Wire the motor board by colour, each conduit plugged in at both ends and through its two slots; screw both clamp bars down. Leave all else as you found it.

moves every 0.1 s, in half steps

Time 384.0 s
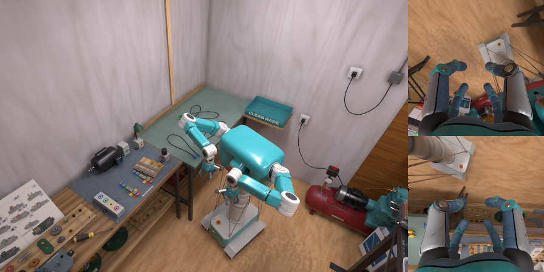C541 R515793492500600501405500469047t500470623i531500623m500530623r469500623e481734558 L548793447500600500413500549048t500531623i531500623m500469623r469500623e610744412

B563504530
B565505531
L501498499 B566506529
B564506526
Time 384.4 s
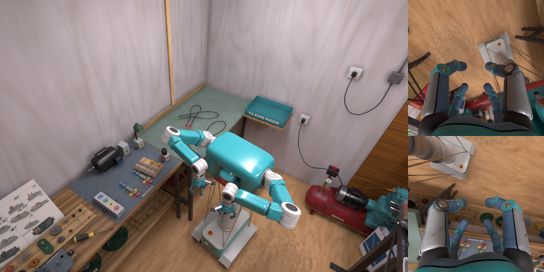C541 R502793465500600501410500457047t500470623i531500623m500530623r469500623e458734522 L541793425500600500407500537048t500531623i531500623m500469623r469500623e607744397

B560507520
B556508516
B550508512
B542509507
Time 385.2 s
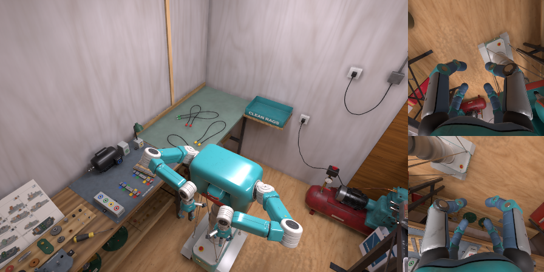C541 R488793426500600501418500443047t500470623i531500623m500530623r469500623e435734476 L532793393500600500402500522048t500531623i531500623m500469623r469500623e603744377

hold
hold
hold
hold
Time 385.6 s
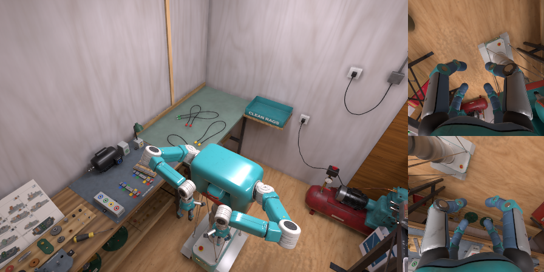C541 R486793428500600501416500445047t500470623i531500623m500530623r469500623e435734478 L530793393500600500403500525048t500531623i531500623m500469623r469500623e600744375

hold
hold
hold
hold
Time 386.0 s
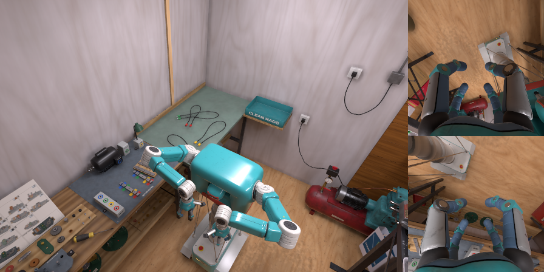C541 R486793428500600501416500445047t500470623i531500623m500530623r469500623e435734478 L530793393500600500403500525048t500531623i531500623m500469623r469500623e600744375

B500500500
B501500497
B502500491
B503500482
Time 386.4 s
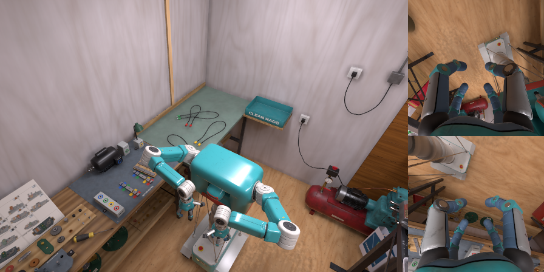C541 R485793428500600501416500446047t500470623i531500623m500530623r469500623e435734479 L529793393500600500403500526048t500531623i531500623m500469623r469500623e599744374

B505499472
B507498465
R498498501 L498498501 B509497458
B511496452
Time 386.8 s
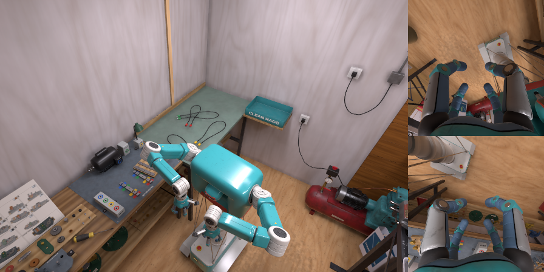C541 R477793432500600501410500456047t500470623i531500623m500530623r469500623e433734487 L516793392500600500407500537048t500531623i531500623m500469623r469500623e585744367

B513495446
L499498501 B514493443
B515491443
R499498502 B517488444
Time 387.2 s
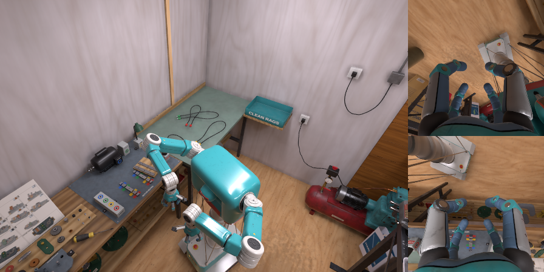C541 R462793442500600501403500476047t500470623i531500623m500530623r469500623e431734505 L492793395500600500417500556048t500531623i531500623m500469623r469500623e555744355

B518486445
B518484445
B519481443
B521479443
